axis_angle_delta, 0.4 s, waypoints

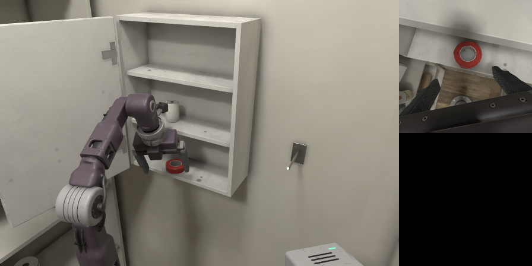R 393 37 39, 42 8 -91, 41 -91 11, 110. Camera -221 -417 515, 79 44 -43, 49 -87 1

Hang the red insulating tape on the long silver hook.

position: 2.9 1.0 1.7; rotation: 0.51 -0.63 -0.58 20.8
